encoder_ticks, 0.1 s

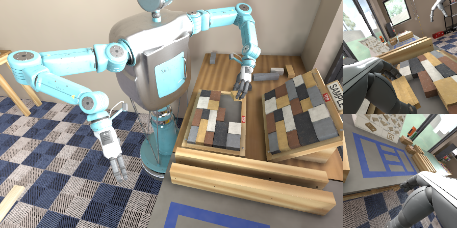R joints 58 112 -60 133 59 -54 66, 380 -475 164, 0 -1 -100, 91 -42 0, 96, tips 15 -12 123, 21 106 124, 4 106 125. L joints 96 71 -110 120 113 -21 -17, 426 171 102, -10 -41 -91, -69 69 -23, 67, tips 15 -5 125, 21 -88 125, 4 -88 125. Torso joints 259. Base. Camera 812 -577 715, -58 47 -67, 69 71 -10
2706,3317,1370,3563,2719,1439,2802,96,15,-12,123,21,106,124,4,106,125,3142,2859,793,3415,3328,1813,1854,67,15,-5,125,21,-88,125,4,-88,125,259,0,0,2048

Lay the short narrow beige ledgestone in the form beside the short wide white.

2707,3318,1369,3563,2719,1441,2801,96,15,-12,123,21,106,124,4,106,125,3062,2748,873,3340,3422,1796,1718,53,17,-37,120,21,-67,123,4,-77,124,259,0,0,2048
